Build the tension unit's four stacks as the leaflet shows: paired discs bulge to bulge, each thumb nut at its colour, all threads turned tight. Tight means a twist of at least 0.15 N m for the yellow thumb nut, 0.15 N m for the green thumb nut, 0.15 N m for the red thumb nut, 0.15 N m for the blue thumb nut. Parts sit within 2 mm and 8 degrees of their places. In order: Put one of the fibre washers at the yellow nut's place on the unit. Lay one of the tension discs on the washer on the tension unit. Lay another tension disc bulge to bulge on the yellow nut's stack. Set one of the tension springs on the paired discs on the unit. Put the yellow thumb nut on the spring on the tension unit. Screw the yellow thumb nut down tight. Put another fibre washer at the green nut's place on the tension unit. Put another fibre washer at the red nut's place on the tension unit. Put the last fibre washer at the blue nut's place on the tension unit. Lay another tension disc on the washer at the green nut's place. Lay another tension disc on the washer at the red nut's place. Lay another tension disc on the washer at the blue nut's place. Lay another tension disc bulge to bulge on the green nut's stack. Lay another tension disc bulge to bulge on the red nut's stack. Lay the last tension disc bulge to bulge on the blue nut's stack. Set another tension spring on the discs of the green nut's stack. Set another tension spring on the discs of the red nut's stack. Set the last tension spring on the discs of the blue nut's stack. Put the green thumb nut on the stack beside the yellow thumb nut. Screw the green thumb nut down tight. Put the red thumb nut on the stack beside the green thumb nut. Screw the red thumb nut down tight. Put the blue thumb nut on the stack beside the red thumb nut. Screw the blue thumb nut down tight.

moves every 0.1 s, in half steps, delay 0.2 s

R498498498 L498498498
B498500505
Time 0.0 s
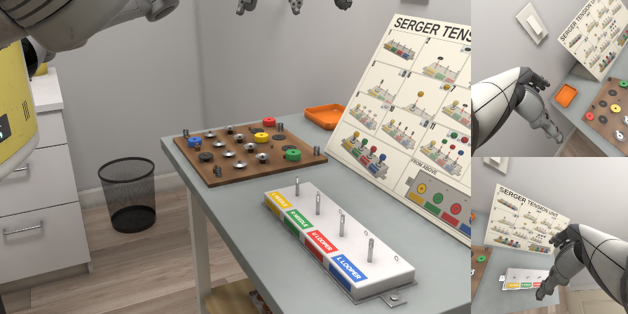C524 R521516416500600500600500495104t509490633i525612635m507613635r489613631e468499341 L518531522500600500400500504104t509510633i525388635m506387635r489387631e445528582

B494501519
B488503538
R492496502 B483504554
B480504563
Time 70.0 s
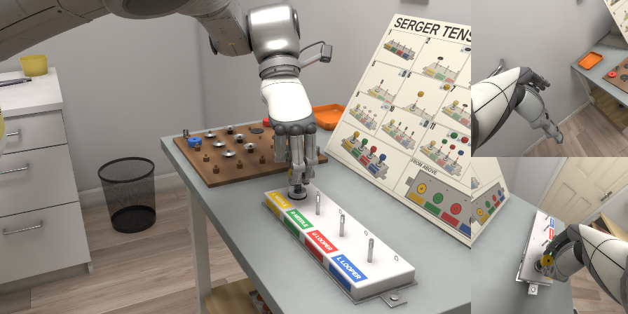C524 R523581419501600501503501400020t516532634i526569635m507568635r488546560e479499372 L477532562500600500403500476104t509510633i525388635m506387635r489387631e391528600

R498496498500502500500t499515496
Rt499514496
Rt499508498i499495499m500496499
R498498500500496500500t500502500i500499500m500499500e498494510
R500498500500486500500t500500499i500501500m500501500e495482514
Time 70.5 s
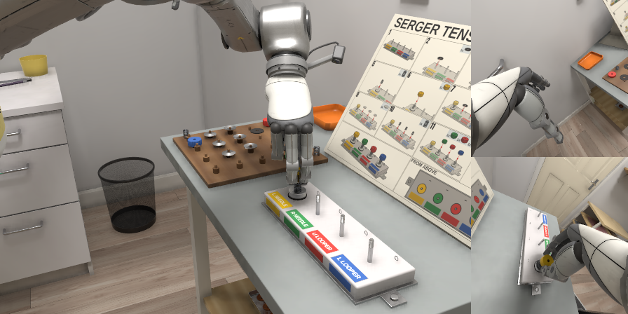C524 R523581419500600500492500400020t515532634i526569635m507568635r488546560e479495378 L477531562500600500403500476104t509510633i525388635m506387635r489387631e390528600

R500498500500470500500t500499500e492478506
R498498500500450500500i500501500
R498500498500420500500t500499500m500500499
R498500498502396500500t500497500i500503500m500503500
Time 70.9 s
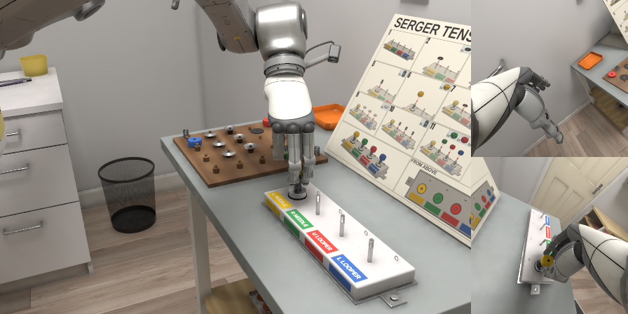C524 R523581419500600500502500400023t515531634i526571636m506570636r488546560e478492379 L477531563500600500403500476104t509510633i525388635m506387635r489387631e390528600

R498498498502386500500m500503500
R498498496502384500500
R496500496502382498500m500502500r500498504
R496500496502382498500r500499506e453524390
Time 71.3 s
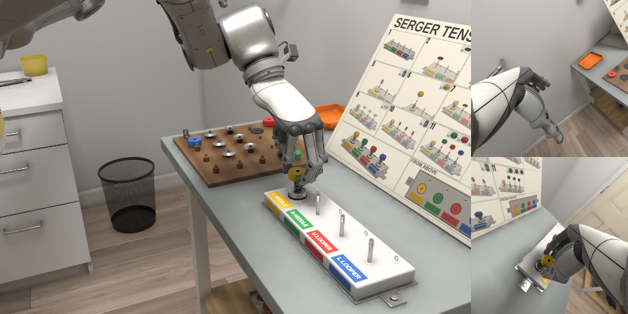C524 R523581419500600500563500422029t515528634i526573636m506573636r488546560e474491366 L477532562500600500403500476104t509510633i525388635m506387635r489387631e390528600

R498500496502384500500r501499506
R498498494502384500500r501499506
R498500494502386500500r500499505e453512432
R500500494504392500500r500499504
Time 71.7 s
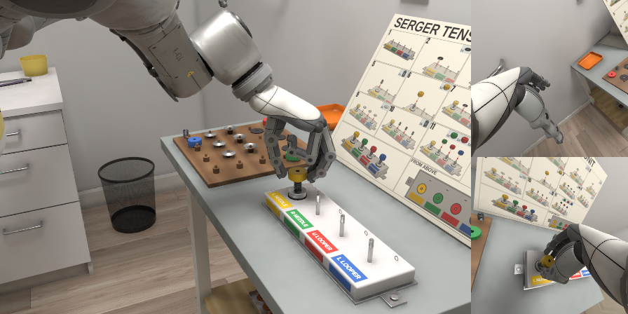C524 R523581419500600499600500494031t515528634i526574636m506575636r489545566e465495344 L477531562500600500403500476104t509510633i525388635m506387635r489387631e390528600

R502498496504412500500
R502496496504432500500
R502496498502444500500
R504496498500446500500e511486522
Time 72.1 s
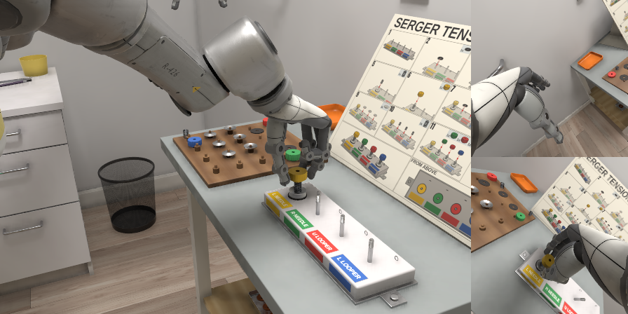C524 R523581419500600499577500563031t515527634i526574636m506575636r489543571e457495335 L477531562500600500403500476104t509510633i525388635m506387635r489387631e391528600

R502498498500442500500e520534499
R498500500500434500500e525574483
R496500498500430500500e529584487
R496498496498420500500
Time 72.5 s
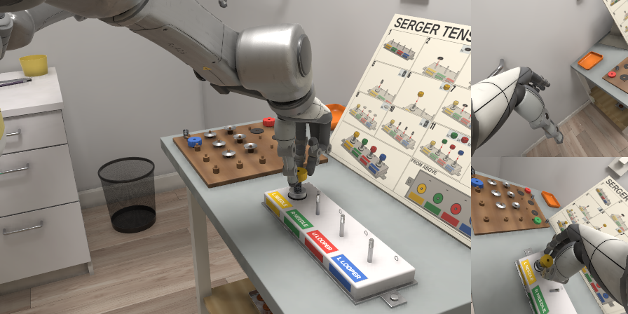C524 R524581419500600500546500589031t515527634i526574636m506575636r489543571e458494337 L477531563500600500403500476104t509510633i525388635m506387635r489387631e391528600

R496498498498402502500
R498498502500388502500
R498500502500382502500e572550587
R498500500498380502500
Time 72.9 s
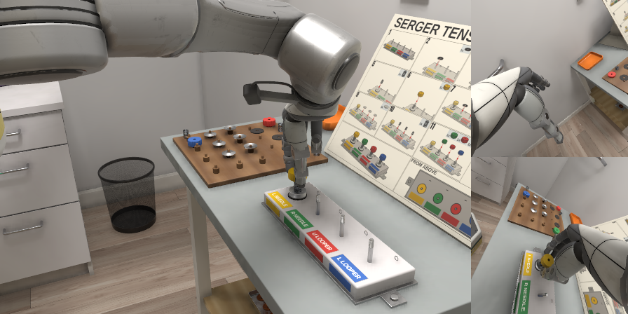C524 R523581418501600500491501600031t515527634i526574636m506575636r489543571e465508337 L477531562500600500403500476104t509510633i525388635m506387635r489387631e391528600

R498498500498380500500e565534609
R498500498496382500500e553520610
R498500498496382500500e541506606
R498498500496382500500
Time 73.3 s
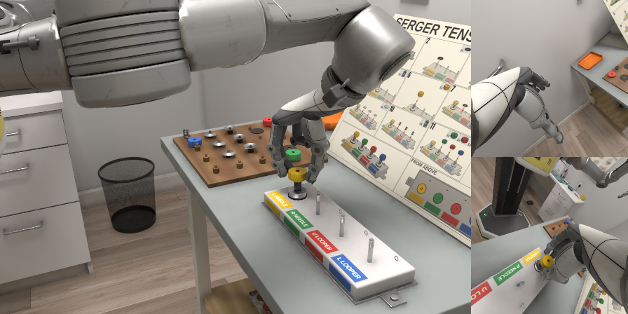C524 R523581419501600502427500568031t515527634i526574636m506575636r489543571e478517354 L478532562500600500403500476104t509510633i525388635m506387635r489387631e391528600

R500498500496382498500e522484587
R500498498494404498500e509464570
R498496496494444498500
R498498496496476498500
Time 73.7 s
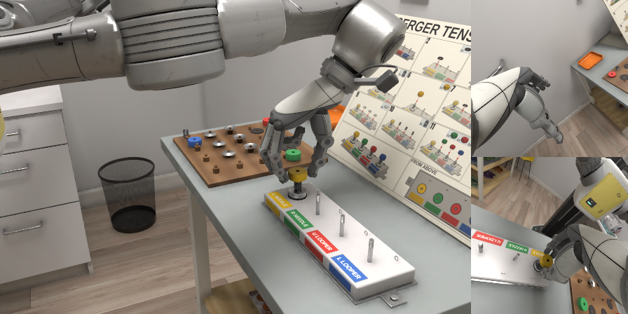C524 R523581419500600503402500482031t515527634i526574636m506575636r489543571e484516371 L477532562500600500403500476104t509510633i525388635m506387635r489387631e390528600

hold
hold
hold
hold
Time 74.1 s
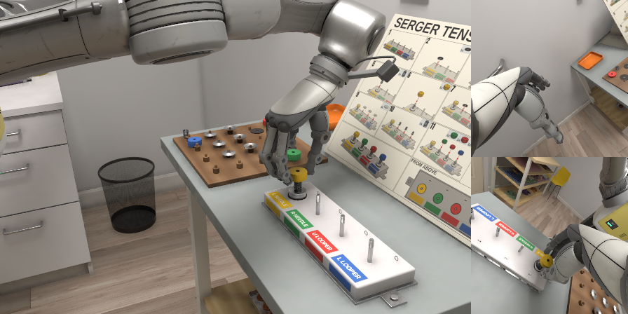C524 R523581419500600501410500457031t515527634i526574636m506575636r489543571e484513375 L477531562500600500403500476104t509510633i525388635m506387635r489387631e390528600

hold
hold
R498498496
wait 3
R500498498500502500500t500503501i500495500m500496500
Rt501504501i500494500m500494500
R498500498500504500500t501505500i500494500m500494500
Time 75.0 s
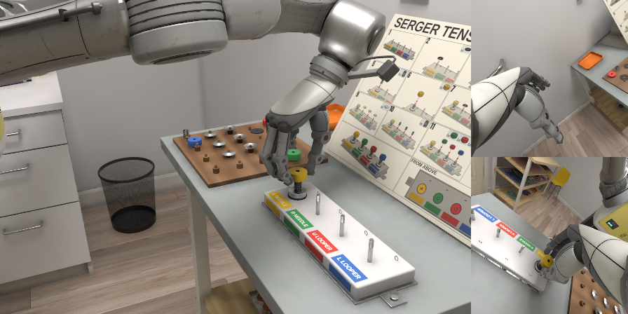C524 R523581419500600500410500457031t515527634i526574636m506575636r489543571e484513375 L477531562500600500403500476104t509510633i525388635m506387635r489387631e390528600

R498500498500506500500t501506500i500494500m500499500
R498498498500514500500t500504499i499497499m500497499
R498500498500528500500t501511497i499495498m500494497r500500498e500502500
R498500496502564500500t502516495i498493497m500491496r500500497
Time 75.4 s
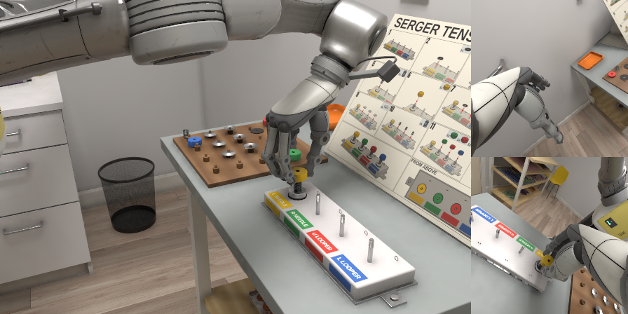C524 R524581419500600500408500460022t515531635i526568636m506570636r489543571e484513375 L477531562500600500403500476104t509510633i525388635m506387635r489387631e390528600

R498498496502596500500t501514496i499494498m500493497r500500497e490494464
R498498496502614500500t501513496r500500497
R498498496500618500500t501515495i499493498m500492497r500500497
R498498496502618500500t501517495i498492498r500500497e466482417
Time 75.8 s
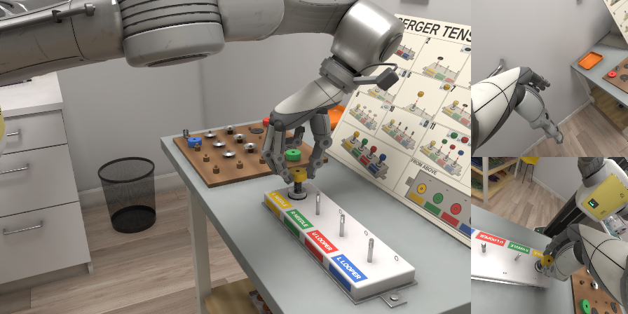C524 R524581419500600500401500490020t516532634i526568635m507569635r489543569e483512371 L477532563500600500403500476104t509510633i525388635m506387635r489387631e390528600

R498498496502618500500t501517495m500491497r500501497
R498498496502618500500t501517495r500501497e448464414
R498498498502618500500t501517495i498491497r500501497
R498498498502618498500t501517495r500501497e439444437
